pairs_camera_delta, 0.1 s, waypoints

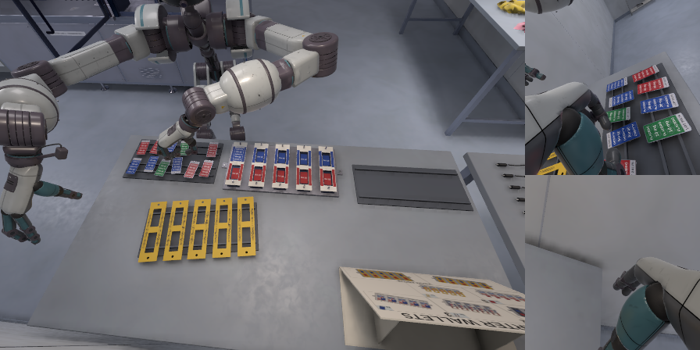R -577 113 672, 3 56 82, -44 75 -50, 119, tips 21 -14 152, 30 130 154, 6 130 155. L -301 -69 896, 2 58 82, 97 -21 12, 20, tips 24 -30 133, 25 -86 136, 9 -55 92. Base. Camera 761, -3 -57 -82

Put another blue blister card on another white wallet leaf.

R: position x=+0 y=+0 z=+0 rotation rx=-0.1 ry=-0.5 rz=-0.7 thumb thumb_x=+0 thumb_y=+0 thumb_z=+0 index index_x=+0 index_y=+0 index_z=+0 middle middle_x=+0 middle_y=+0 middle_z=+0 | L: position x=-33 y=+12 z=+4 rotation rx=+0.8 ry=+4.9 rz=+7.5 thumb thumb_x=+0 thumb_y=+0 thumb_z=+0 index index_x=+0 index_y=+0 index_z=+0 middle middle_x=+0 middle_y=+0 middle_z=-1 | base forward=+0 left=+1 turn_left=+0.0
